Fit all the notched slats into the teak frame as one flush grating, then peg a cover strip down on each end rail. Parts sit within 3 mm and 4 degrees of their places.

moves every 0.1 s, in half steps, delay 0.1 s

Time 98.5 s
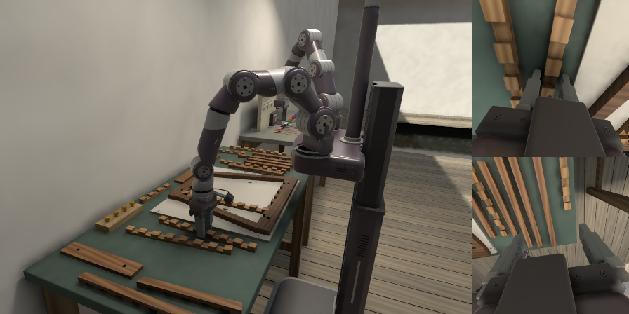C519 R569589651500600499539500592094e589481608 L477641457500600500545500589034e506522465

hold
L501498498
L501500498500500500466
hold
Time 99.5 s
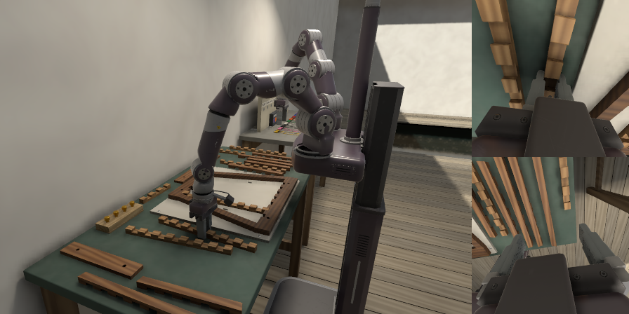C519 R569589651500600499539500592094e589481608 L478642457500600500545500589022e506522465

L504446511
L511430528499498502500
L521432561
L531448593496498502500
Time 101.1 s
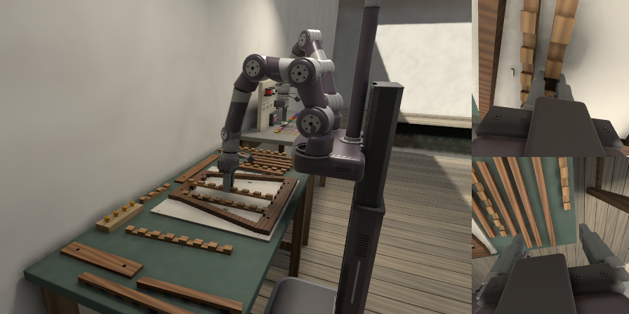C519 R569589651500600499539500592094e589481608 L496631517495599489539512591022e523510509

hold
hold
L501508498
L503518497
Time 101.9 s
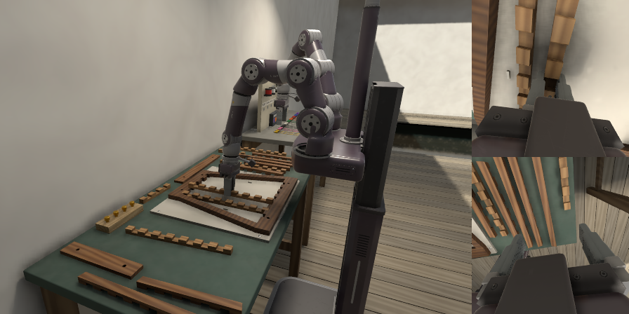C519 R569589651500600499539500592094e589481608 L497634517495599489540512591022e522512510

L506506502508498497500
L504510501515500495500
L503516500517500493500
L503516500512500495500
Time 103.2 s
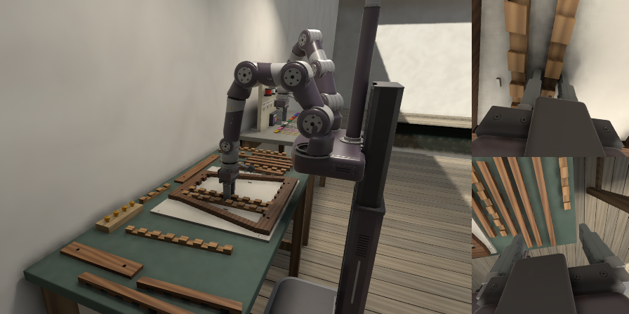C519 R569589651500600499539500592094e589481608 L497639517499600500539500592032e515515508

hold
hold
hold
L501488498
L501472496
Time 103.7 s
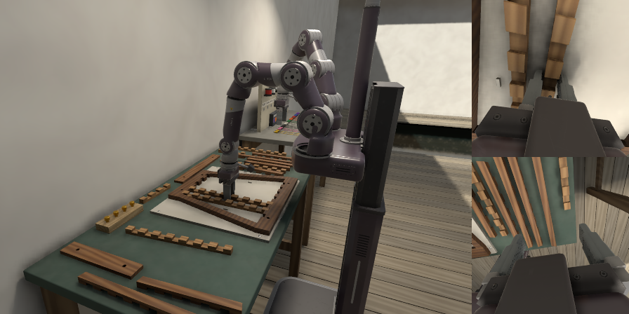C519 R569589651500600499539500592094e589481608 L497638517500600501539499592029e515514508

L495452488
L485438471500500500505
L469448444500498500500
L453468417498496499500
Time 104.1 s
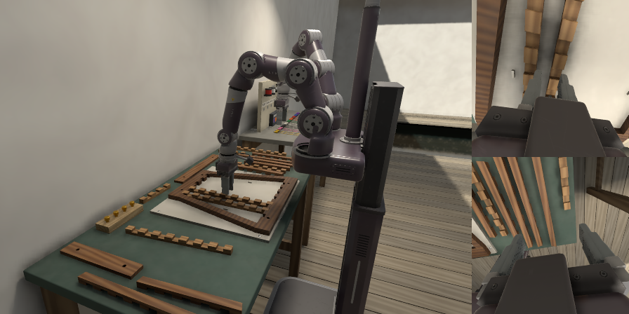C519 R569589651500600499539501592094e589481608 L494627511499600501539499592034e518506501

L445486402498496499500
L443496395500496500500
L443500395499496502500
L443500395497496500500
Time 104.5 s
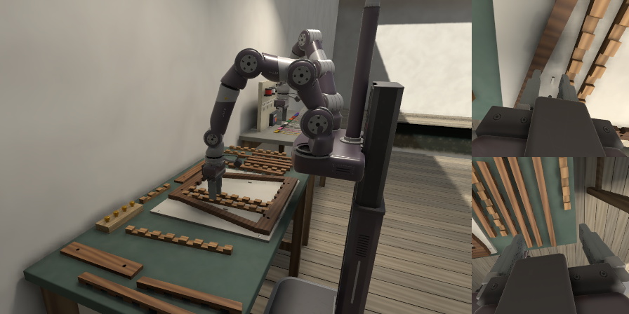C519 R569589651500600499539501592094e589482608 L483625493500600501536499593034e514506490

L441500396497496500500
L441500396499494502500
L443504395
L443508395499496502500
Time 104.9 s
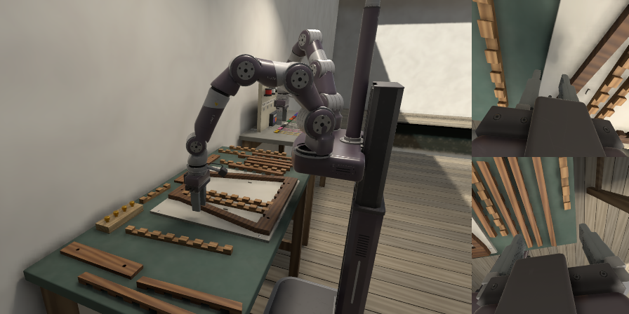C519 R569589651500600499539501592094e589481608 L470625471500600501533499594034e509510476

L443510398499496502500
L448510405496496502500
L462508430496496502500
L480504459
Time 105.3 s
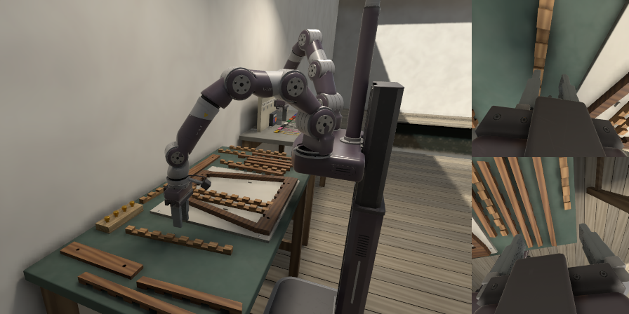C519 R569589651500600499539500592094e589481608 L458628450500600500531500595034e504519464

L492500482
hold
hold
hold
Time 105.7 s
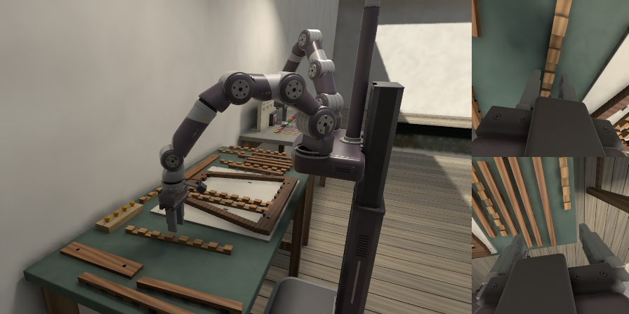C519 R569589651500600499539500592094e589481608 L457628447500600499530501595034e503522461

L500520500
L499542502
L500554500
L500552500
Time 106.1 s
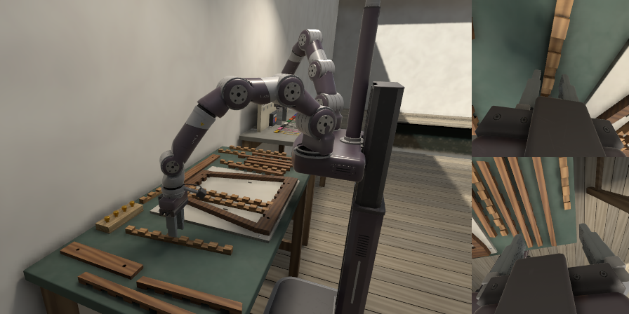C519 R569589651500600499539500592094e589481608 L456634447500600499530501595034e502525461

L503538500
L503520500
L503508500
hold
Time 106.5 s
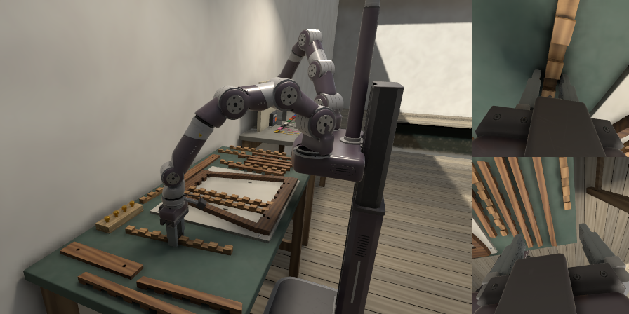C519 R569589651500600500539500592094e589481608 L456642447500600499530501595034e500532461

hold
L502498501502500501466
hold
L503498500500500500500
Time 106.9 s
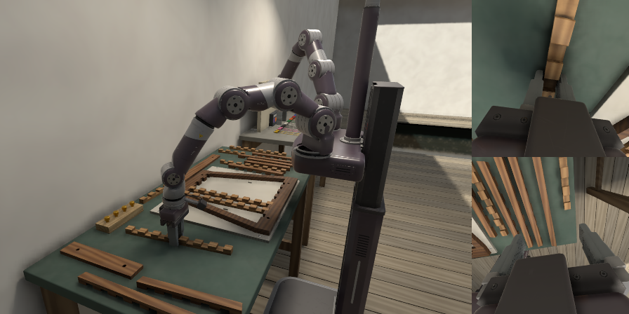C519 R569589651500600499539500592094e589481608 L456642447499600500530500595022e500532461

hold
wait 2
L501484498
L502468501
L508444512
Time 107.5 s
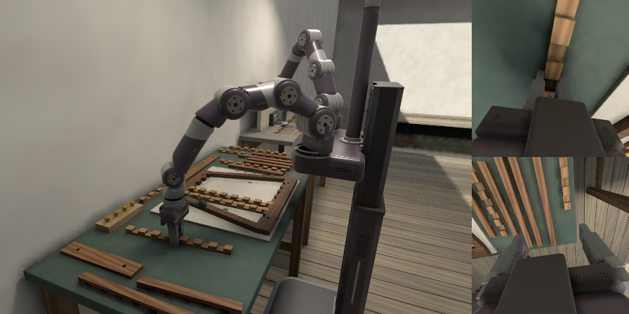C519 R569589651500600500539500592094e589481608 L456641447499600500530500595022e500531461

L518426529500502500500
L536432560497502500500
L550450589497502500500
L559472604497504500500
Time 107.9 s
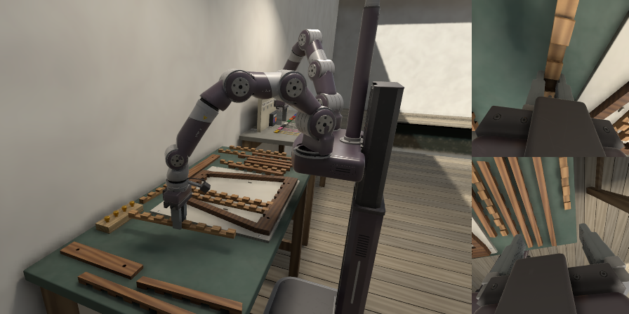C519 R569589651500600500539500592094e589481608 L460628454499600499531502595022e504518466

L560488610497504500500
L562498609497504500500
L562498609497504500500
L562498609497504500500
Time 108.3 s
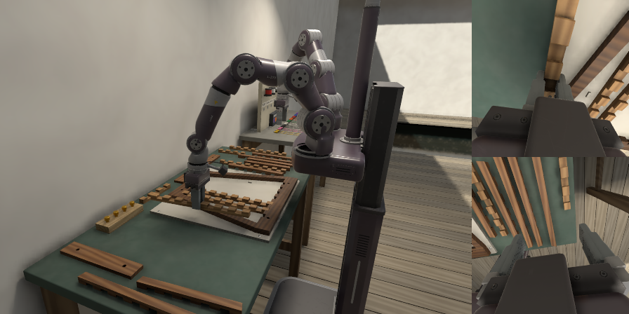C519 R569589651500600500539500592094e589481608 L474625480497600495533506594022e512507484

L562498609497504500500
L562498609497504500500
L562500609497504500500
L563500610499506502500
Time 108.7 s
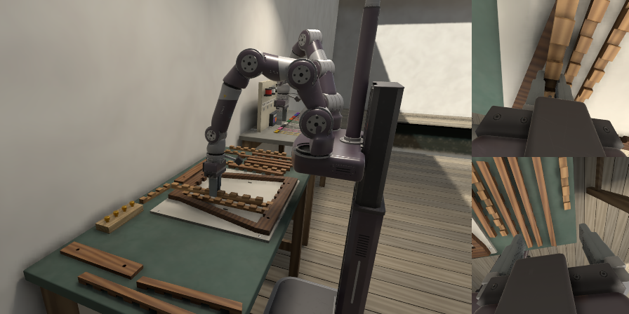C519 R569589651500600500539500592094e589481608 L485625500496600492535509593022e517505497

L562502606499506502500
L552514593497504500500
L542526574
L526528544
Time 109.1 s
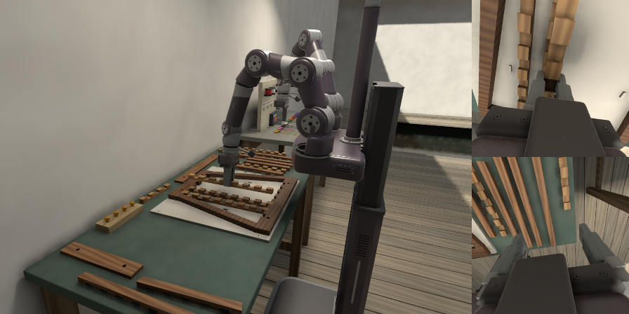C519 R569589651500600499539500592094e589481608 L498626523495599489538512591022e525506512

L510522516
hold
L501502498
hold
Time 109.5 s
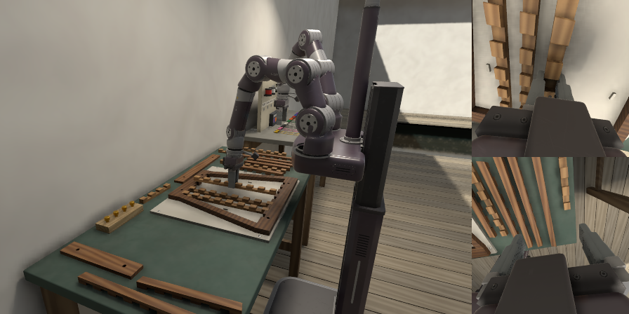C519 R569589651500600499539500592094e589481608 L501631529495599489539512591022e525510517

L501498498
L500500497
L500508497
L501518496
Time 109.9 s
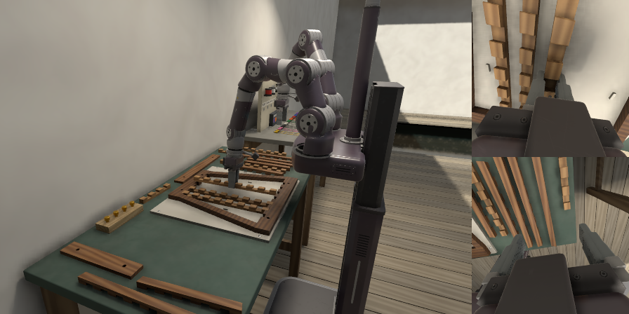C519 R569589651500600499539500592094e589481608 L501631529495599489539512591022e525511517

L504516495
L507508498
L507502501
L506502502
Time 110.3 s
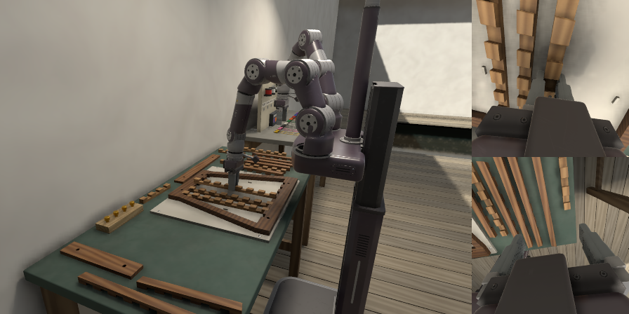C519 R569589651500600499539500592094e589481608 L501634529495599490539512592022e525513518

L504506501507500498500
L504512501515500495500
L503516500517500493500
L503516500512500495500
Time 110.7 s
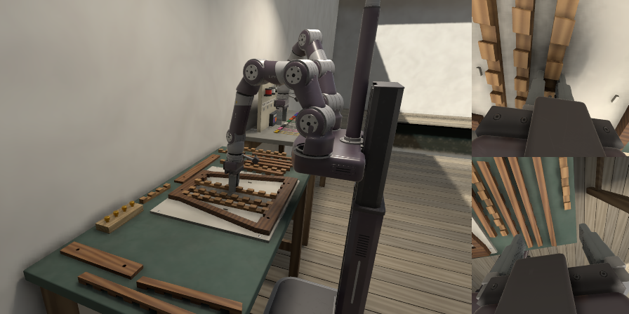C519 R569589651500600500539500592094e589481608 L502636529497600495539506592022e523513517

L501512498
L501510498
hold
hold
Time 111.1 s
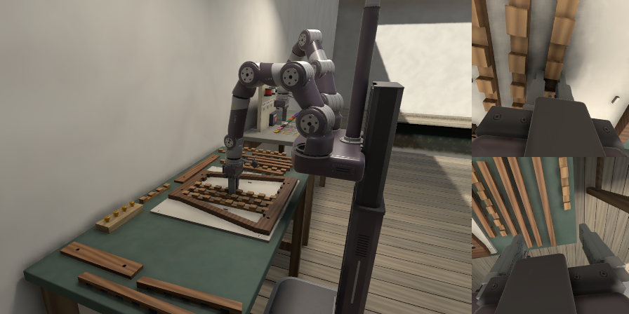C519 R569589651500600499539500592094e589481608 L502639529500600500539500592022e519515517

L501500498
hold
L501500498500500500510
L501500498500500500507
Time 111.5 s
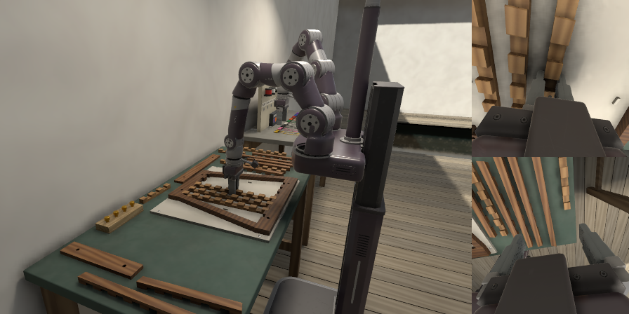C519 R569589651500600499539500592094e589481608 L502639529499600500539500592032e519516517

hold
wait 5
L500498497
hold
hold
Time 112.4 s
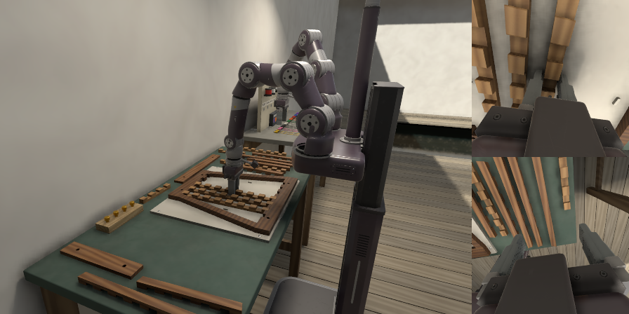C519 R569589651500600499539500592094e589481608 L502639529499600500539500592029e519516517

hold
R495506503500500500460 L501490498
R485518514500500500460 L501476496
R465540531500500500460 L501458490
R448558548500500500480 L497442479
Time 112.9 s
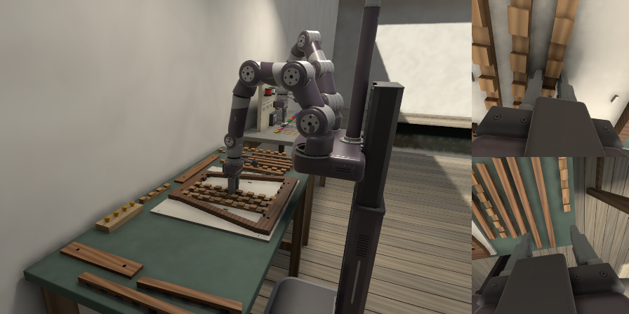C519 R566592654500600499539501592054e585486613 L502636528499600500539500592029e521511515

R437570557 L492434454
R435574560 L489434424501500498505
R436576558 L489434406
R436576558 L487436399
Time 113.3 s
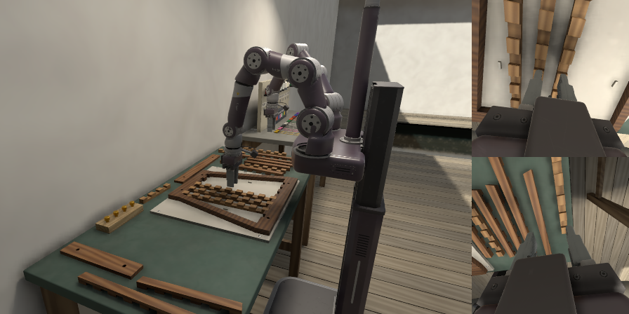C519 R555606665501600498539501592037e577498623 L500624519499600501539500592034e524502506

R437580557 L486450398
R442578555 L487468399
R458560540 L487484399
R473534522 L486494398
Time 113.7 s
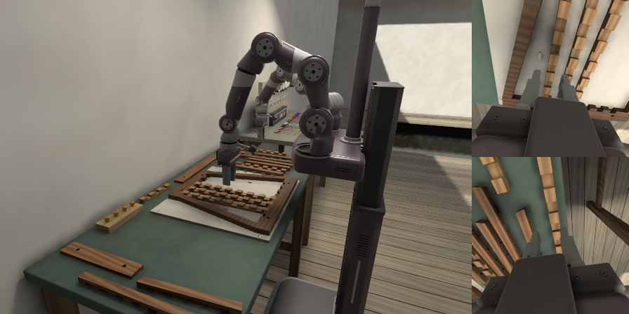C519 R542623677501600498539501592034e568520634 L497613498499600502539499592034e527494491

R488512508 L487498396497500500500
L488500397
L487500399
L488500407
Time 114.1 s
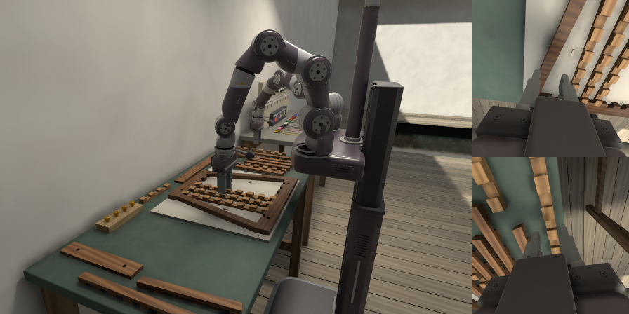C519 R538628680501600499539501592034e566526635 L494612477499600501539499592034e526494479

L492500432
L496500459
L499500480
R503498500
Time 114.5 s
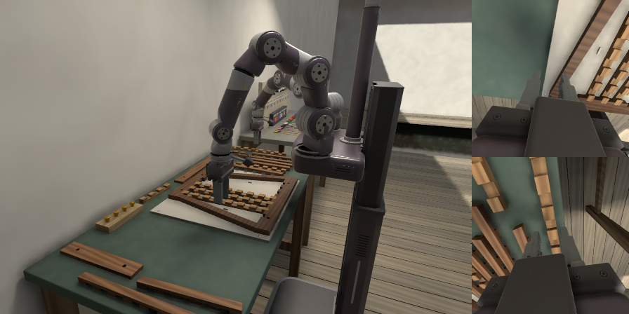C519 R538628680501600499539501592034e566526635 L491612463499600501539500592034e525495471

hold
hold
hold
hold
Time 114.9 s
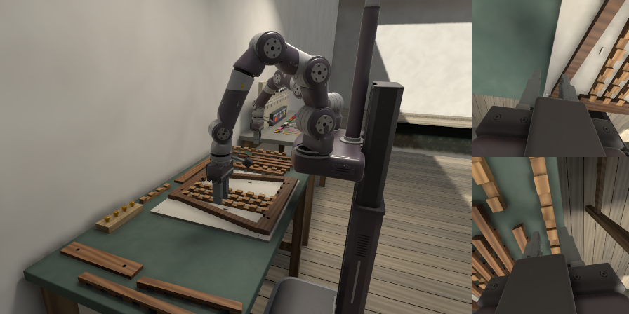C519 R538628680501600499539501592034e566526635 L491612462499600500539500592034e525495471

hold
R503496497
hold
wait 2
R503520500
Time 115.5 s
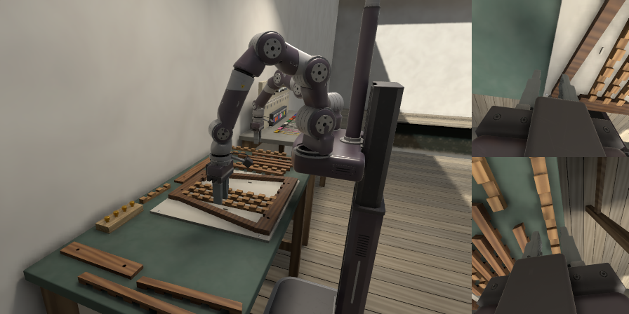C519 R538627680501600499539501592034e566526635 L491612462499600500539500592034e525495471

R503544500
R503558500
R503558500
R503542497
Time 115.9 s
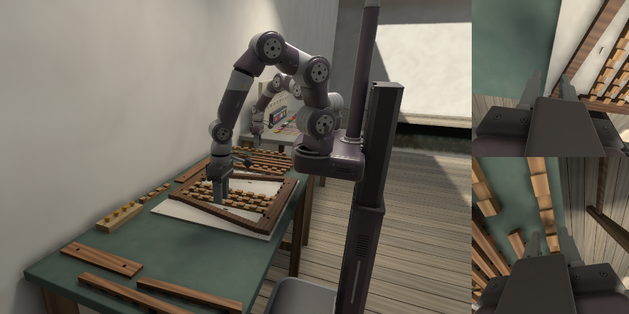C519 R538635680501600499539501592034e565532637 L491612462499600500539500592034e525495471

R501524498
hold
R501500498
R501498498502500501466
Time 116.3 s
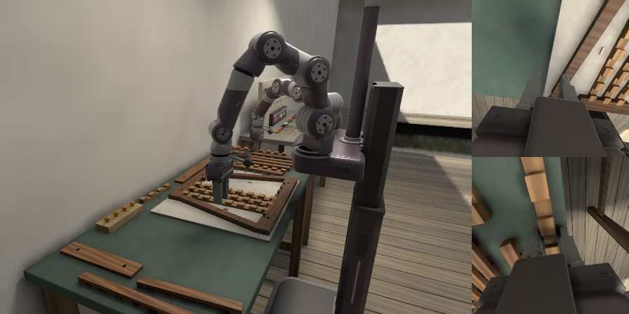C519 R539642680501600499539501592034e565537638 L491612462499600500539500592034e525495471

R501498498
hold
hold
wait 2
R501484498
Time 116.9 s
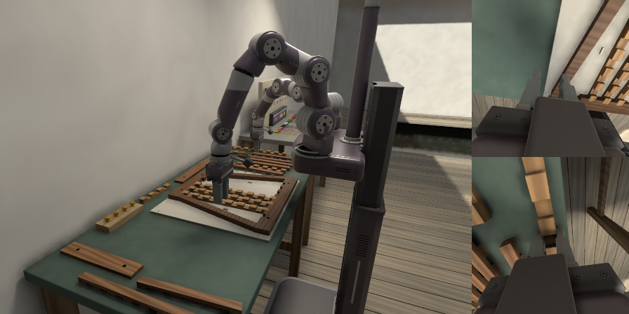C519 R539642680500600499539500592022e565537638 L491612462499600500539500592034e525495471

R500468497
R499444486
R495428469
R487432433501500498500
